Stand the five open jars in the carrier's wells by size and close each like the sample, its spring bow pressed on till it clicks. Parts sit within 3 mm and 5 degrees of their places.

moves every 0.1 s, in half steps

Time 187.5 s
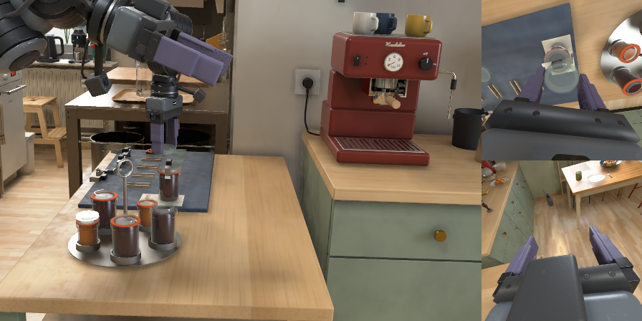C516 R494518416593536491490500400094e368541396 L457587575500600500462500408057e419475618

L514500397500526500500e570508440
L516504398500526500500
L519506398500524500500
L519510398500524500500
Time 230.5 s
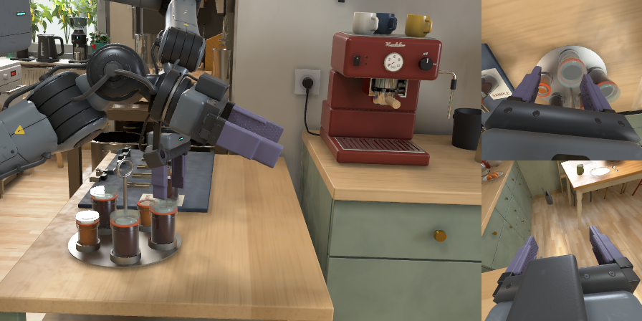C516 R513542416593536491490500400094e386564396 L467595520500600500463500407069e464498586

L535498585502494501500
L538508596500494500500
L536510598500494500496
L535510599500494500500
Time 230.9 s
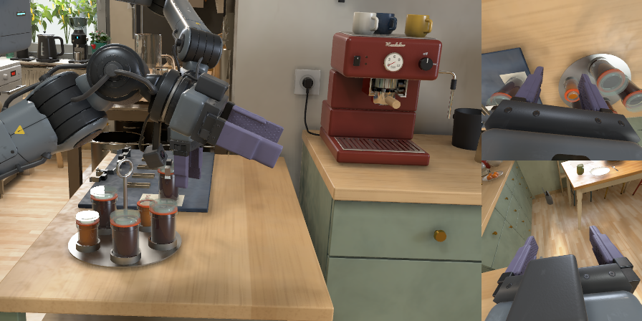C516 R513542416593536491490500400094e386564396 L476596541499600500468500405063e455495602

L532510602500494500500e452484559
L528510604500492500500
L526510603500492500500
L520510601500494500500
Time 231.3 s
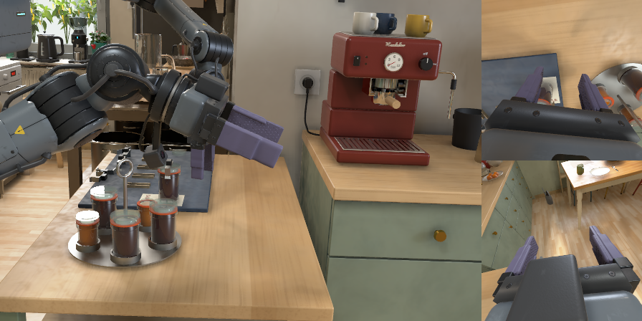C516 R513542416593536491490500400094e386564396 L482598564499600500473499404063e444493614

L516510604501494498500
L512510606501492498500
L508510605500492500500
L503510605500494500500e462492525
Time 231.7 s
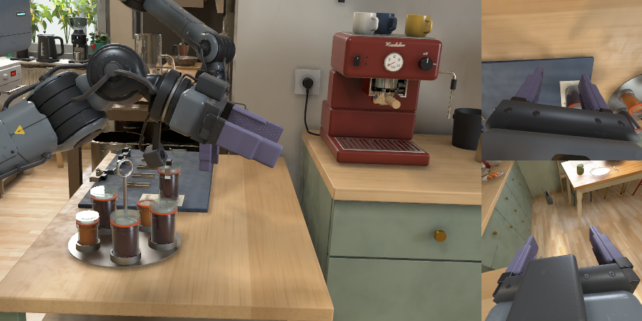C516 R513542416593536491490500400094e386564396 L484600585500600500478500403063e434492622

L502510604500494500500
L498510606501494498500
L493510605501494498500
L487510604500492500500
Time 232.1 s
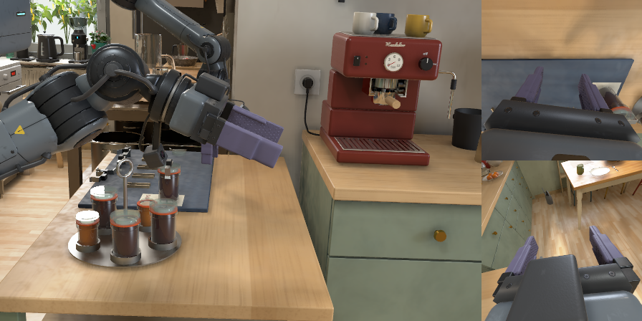C516 R513542416593536491490500400094e386564396 L483603611500600500483500402063e426492627

L484510604500492500500
L480510604500494500500
L477510602502494501500
L472510601503492499500
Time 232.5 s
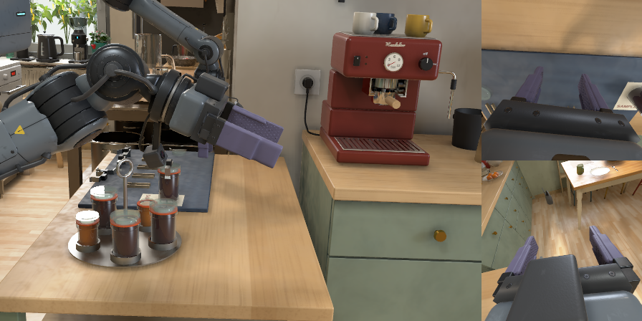C516 R513542416593536491490500400094e386564396 L479605634499600500488500401063e420492629

L469510599501492498500
L464510599500494500500
L462508599500494500500e492502502
L458510597501494498500e496500502
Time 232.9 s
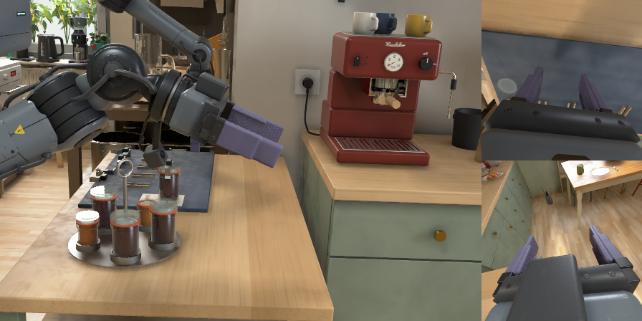C516 R513542416593536491490500400094e386564396 L472607654500600500493500400063e416493630

L458510594501492498500e500508500
L453510594500492500500
L451510590502494501500
L454508582503494499500
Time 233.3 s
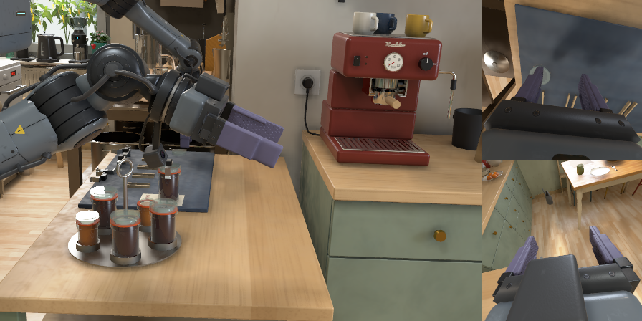C516 R513542416593536491490500400094e386564396 L460609677500600500498500400063e418497629

L459510571501494498500
L469514547
L486516522
L496510507
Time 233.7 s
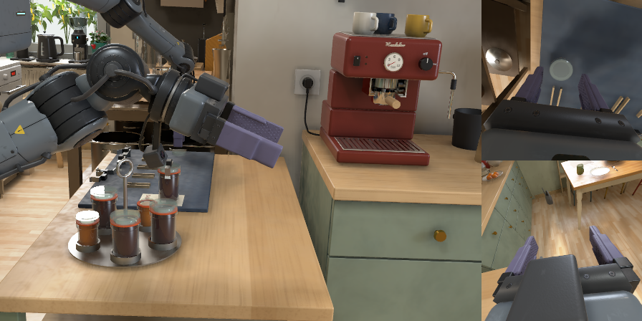C516 R513542416593536491490500400094e386564396 L455612686500600500500500400063e420503627

hold
L499500502
hold
L500502500
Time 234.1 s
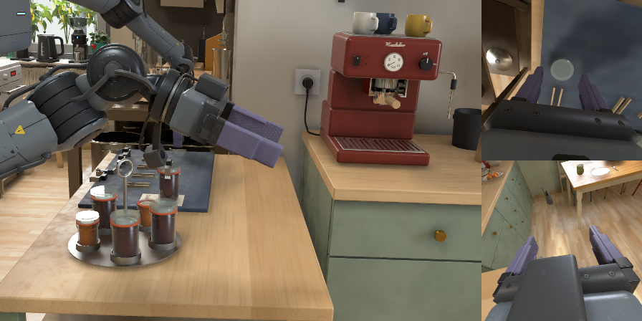C516 R513542416593536491490500400094e386564396 L455612686500600501500501400063e420503627

L501508498
L501514498
L502524501
L502532501e519548479
